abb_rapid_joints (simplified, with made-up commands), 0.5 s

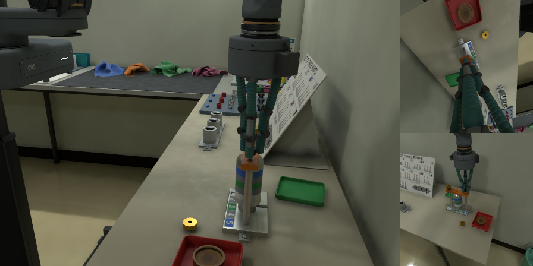R joints -12 30 53 72 -17 64 34, 651 -109 182, 0 0 -100, -93 -36 0, 18. Torso joints 863. Base. Camera 658 -694 429, -17 92 -36, 98 18 1
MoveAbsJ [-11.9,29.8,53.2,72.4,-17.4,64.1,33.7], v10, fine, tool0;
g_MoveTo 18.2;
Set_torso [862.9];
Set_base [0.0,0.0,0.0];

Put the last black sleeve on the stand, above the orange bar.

MoveAbsJ [-12.2,30.2,54.6,72.7,-16.7,61.9,34.3], v30, fine, tool0;
g_MoveTo 12.7;
Set_base [0.0,-0.2,0.0];
